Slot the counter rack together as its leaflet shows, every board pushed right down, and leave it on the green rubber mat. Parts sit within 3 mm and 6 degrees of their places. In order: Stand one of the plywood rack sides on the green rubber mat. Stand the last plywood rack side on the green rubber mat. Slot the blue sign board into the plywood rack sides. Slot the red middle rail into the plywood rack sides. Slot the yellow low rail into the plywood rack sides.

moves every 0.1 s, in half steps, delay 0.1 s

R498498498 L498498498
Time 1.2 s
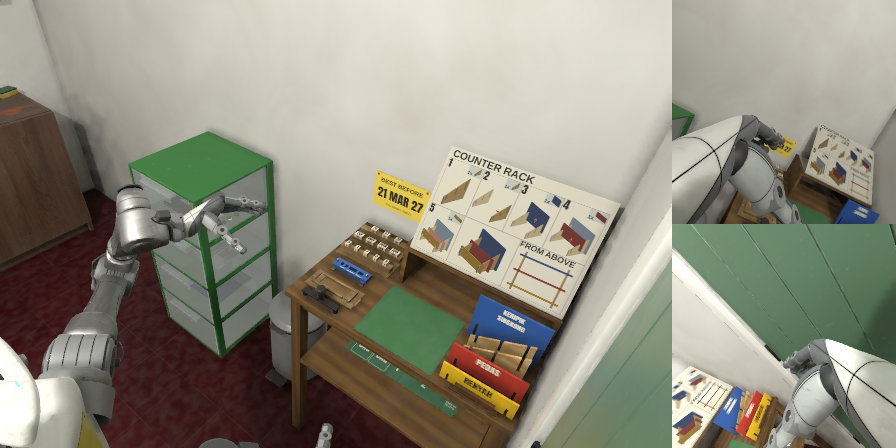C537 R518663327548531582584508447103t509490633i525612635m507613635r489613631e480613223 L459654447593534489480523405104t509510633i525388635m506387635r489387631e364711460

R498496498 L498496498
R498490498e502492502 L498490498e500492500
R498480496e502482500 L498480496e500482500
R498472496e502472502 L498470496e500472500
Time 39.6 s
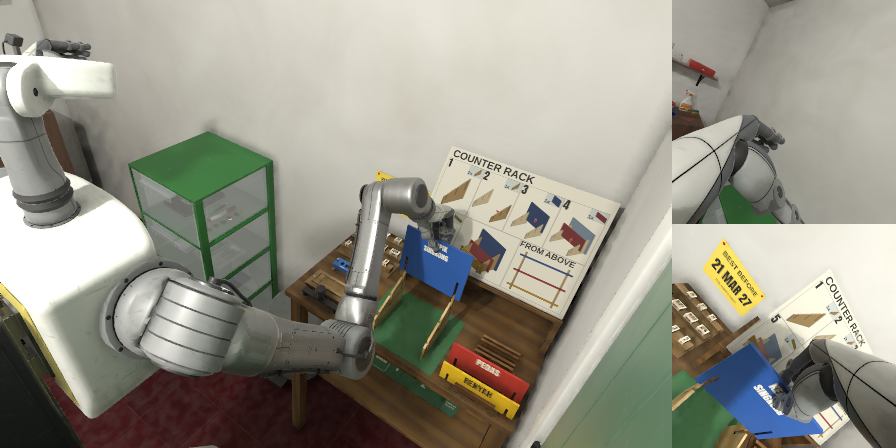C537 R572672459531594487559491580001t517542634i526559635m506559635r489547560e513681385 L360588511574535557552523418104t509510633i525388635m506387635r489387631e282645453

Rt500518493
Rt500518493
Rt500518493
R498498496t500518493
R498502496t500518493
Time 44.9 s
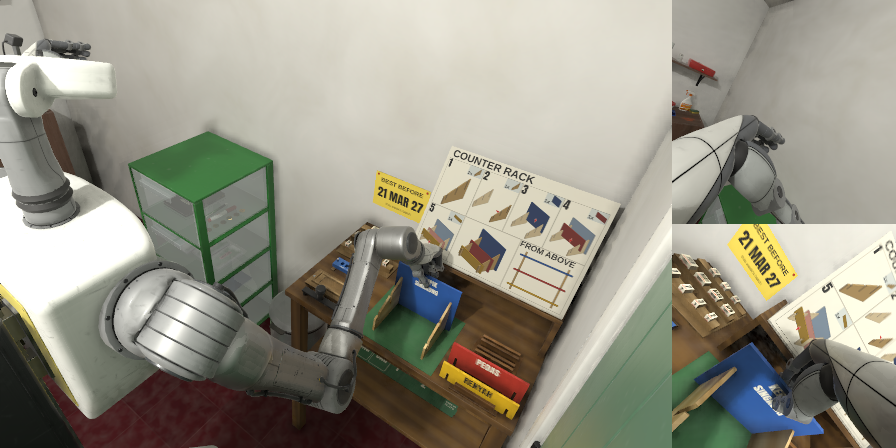C537 R572703459533594489557490582003t517540634i526560635m506560635r489547560e504693374 L360588511574535557552523418104t509510633i525388635m506387635r489387631e282645453

Rt500499500i500501500m500501500
Rt500497500i500503500m500503500
Rt499493500i500507500m500507500r500499503
R500494498i500507500r500499506
R502476496r500499506
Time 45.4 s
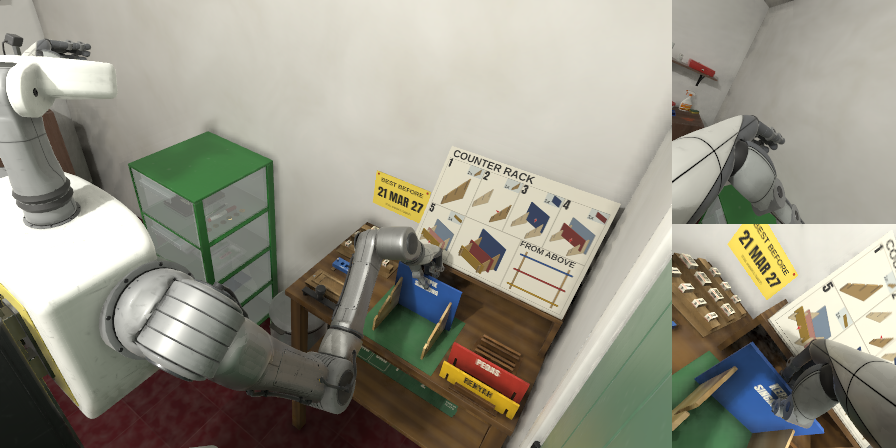C537 R572703459532594489557490582014t516535634i526565635m506566635r489546562e504693374 L360588511574535557552523418104t509510633i525388635m506387635r489387631e282645453

R504458490m500502500r500499506
R514446474r500498505
R526448452
R538462428502502500500r500499502
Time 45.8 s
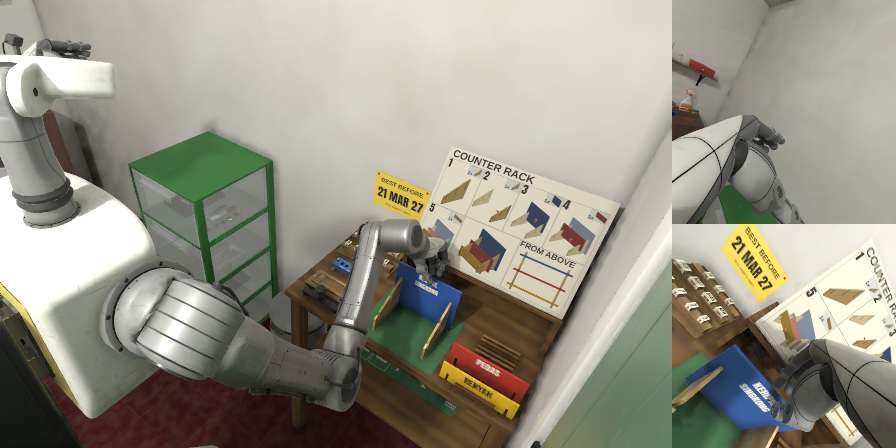C537 R574694455533594489556490582019t516533634i526569635m506569635r489544570e507692374 L360588511574535557552523418104t509510633i525388635m506387635r489387631e282645453

R548480410
R554492402502502502500
R554500400502502500500
R552512402502502500500
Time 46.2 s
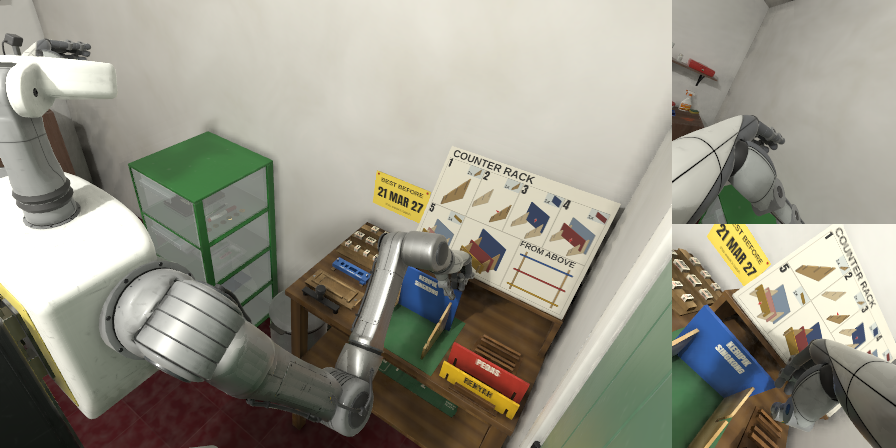C537 R584691436532594490558489581019t516533634i526569635m506569635r489543571e512692364 L360588511574535557552523418104t509510633i525388635m506387635r489387631e282645453

R550526406502502500500
R546544412502502500500
R544554416502502500500
R540556422502502500500
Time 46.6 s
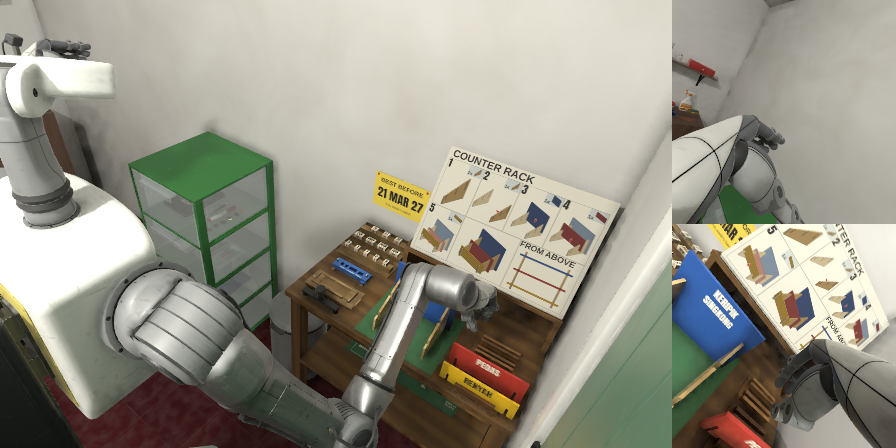C537 R594698417532594491558488580019t516533634i526569635m506569635r489543571e513695348 L360588511574535557552523418104t509510633i525388635m506387635r489387631e282645453

R534550432502502498500
R524536454
R514520472
hold
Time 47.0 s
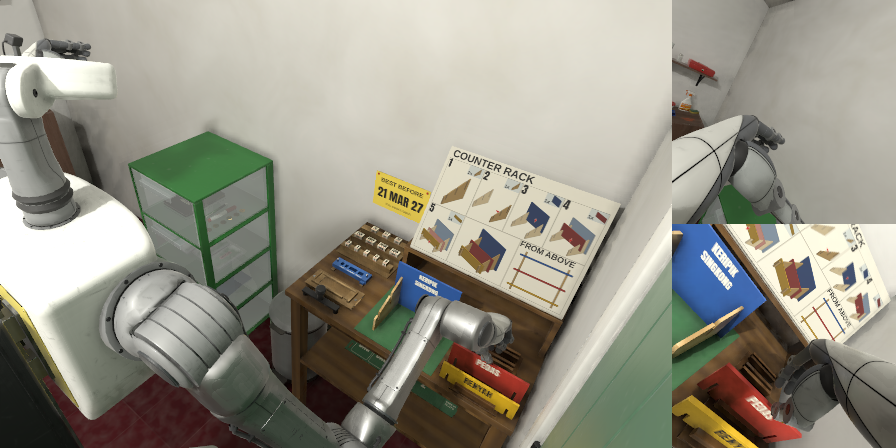C537 R601707405533594492559486580019t516533634i526569635m506569635r489543571e510696337 L360588511574535557552523418104t509510633i525388635m506387635r489387631e282645453

R500500494
hold
hold
R500524498t500501500i500499500m500499500
R500546500t501504500i500496500m500496500
